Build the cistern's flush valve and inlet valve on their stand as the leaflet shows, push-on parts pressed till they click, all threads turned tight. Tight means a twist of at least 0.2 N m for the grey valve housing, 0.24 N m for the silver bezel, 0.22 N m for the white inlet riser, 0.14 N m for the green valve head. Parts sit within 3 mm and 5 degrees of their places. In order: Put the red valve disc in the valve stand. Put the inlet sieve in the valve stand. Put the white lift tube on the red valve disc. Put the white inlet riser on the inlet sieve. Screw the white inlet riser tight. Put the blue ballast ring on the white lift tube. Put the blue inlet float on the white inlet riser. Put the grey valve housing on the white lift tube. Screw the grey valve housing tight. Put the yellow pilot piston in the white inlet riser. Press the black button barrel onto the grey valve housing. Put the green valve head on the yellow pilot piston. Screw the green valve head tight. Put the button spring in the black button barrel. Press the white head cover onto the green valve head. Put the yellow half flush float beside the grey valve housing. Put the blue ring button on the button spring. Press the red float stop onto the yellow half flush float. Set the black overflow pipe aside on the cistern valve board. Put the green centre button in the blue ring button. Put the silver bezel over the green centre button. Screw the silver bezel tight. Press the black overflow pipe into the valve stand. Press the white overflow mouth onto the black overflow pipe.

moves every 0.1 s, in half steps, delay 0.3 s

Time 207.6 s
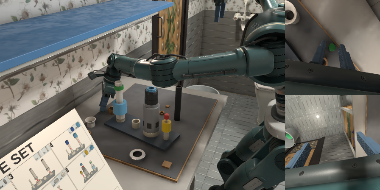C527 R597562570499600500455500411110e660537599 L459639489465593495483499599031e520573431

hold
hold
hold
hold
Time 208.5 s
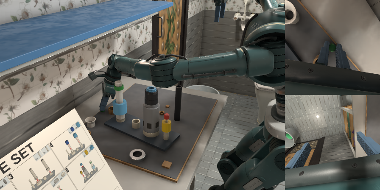C527 R597562570499600500455500411110e660537599 L459639489464593495483499599017e520573430

L540462503500502500500
L554466502
L568472501500504500500
L576478500500506500500
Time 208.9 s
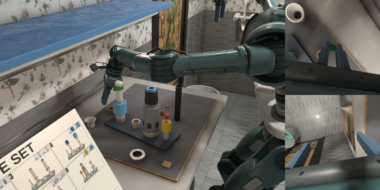C527 R597562570499600500455500411110e660537599 L462629489465593495483499599017e519568428

L578480496500506500500
L576476492498506500500
L567470487498506500500
L557464481500508500500
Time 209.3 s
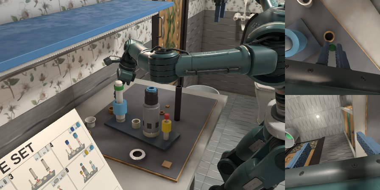C527 R597562570499600500455500411110e660537599 L477623489464593496487499599017e519565420

L548454474500508500500
L543446466500508498500
L539440461500508498500
L531438455500508500500e512470453
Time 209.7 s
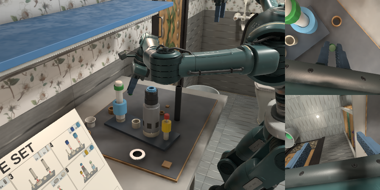C527 R597562570499600500455500411110e660537599 L491616486463593498492499600017e519563413

L528440452500508500500e516470449
L526444448500508498500e520474444
L528450444498508498500
L529454440498508500500
